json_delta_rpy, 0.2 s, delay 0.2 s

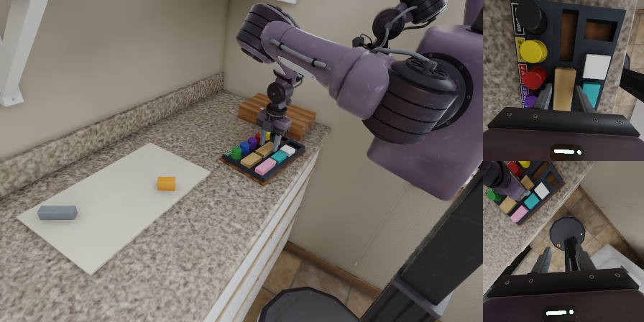R 268 -80 291, 0 0 -100, -39 -92 0, 48. L 485 -11 49, 1 -2 -100, -98 -19 0, 45. Base. Camera -37 670 577, 56 -59 -59, -65 -75 13

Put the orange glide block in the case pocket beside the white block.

{"left": {"position": {"x": 2.5, "y": 40.0, "z": 17.3}, "rotation": {"roll": -0.8, "pitch": -0.4, "yaw": 4.2}, "grip": 0.44}}
